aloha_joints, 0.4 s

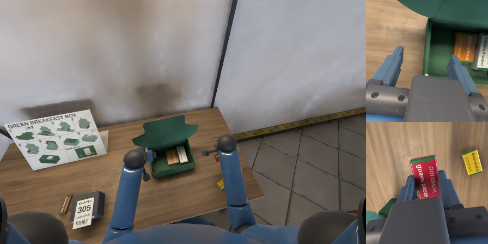R joints -8 -3 119 -10 -104 76, 445 -206 151, 22 -15 -97, -93 -33 -16, 39. L joints -9 -13 128 -8 -88 17, 438 190 167, 47 7 -88, 17 -98 2, 78. Torso joints 761. Base. Camera 105 -2 880, 62 0 -79, 0 -100 0
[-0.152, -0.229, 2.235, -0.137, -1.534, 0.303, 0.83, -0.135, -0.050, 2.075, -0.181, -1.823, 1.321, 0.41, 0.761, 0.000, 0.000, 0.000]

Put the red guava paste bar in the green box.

[-0.147, -0.230, 2.236, -0.134, -1.532, 0.299, 0.83, -0.139, -0.049, 2.076, -0.183, -1.825, 1.325, 0.00, 0.761, 0.016, -0.044, 0.181]
